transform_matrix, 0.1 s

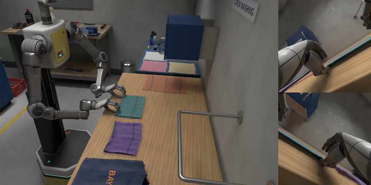R 533 -124 834, 83 0 -56, 56 0 83, 37, tips 14 24 134, 25 77 135, 6 77 135, -12 77 132. L 533 85 834, 83 0 -56, -56 0 -83, 36, tips 14 -24 134, 24 -77 135, 6 -76 135, -12 -77 132. Base. Camera 877 -1391 1749, -12 85 -51, 99 14 1
right matrix: 0.004 0.560 0.828 0.533 1.000 -0.001 -0.004 -0.124 -0.002 0.828 -0.560 0.834; gripper: 0.037; thumb: 0.014 0.024 0.134; index: 0.025 0.077 0.135; middle: 0.006 0.077 0.135; ring: -0.012 0.077 0.132
left matrix: -0.003 -0.562 0.827 0.533 -1.000 0.000 -0.004 0.085 0.002 -0.827 -0.562 0.834; gripper: 0.036; thumb: 0.014 -0.024 0.134; index: 0.024 -0.077 0.135; middle: 0.006 -0.076 0.135; ring: -0.012 -0.077 0.132
base: 0.000 0.000 0.000

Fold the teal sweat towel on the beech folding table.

right matrix: 0.004 0.562 0.827 0.529 1.000 -0.001 -0.004 -0.123 -0.001 0.827 -0.562 0.837; gripper: 0.038; thumb: 0.014 0.023 0.134; index: 0.025 0.076 0.135
left matrix: -0.003 -0.561 0.828 0.529 -1.000 0.001 -0.004 0.085 0.002 -0.828 -0.561 0.837; thumb: 0.014 -0.025 0.134; index: 0.025 -0.077 0.135
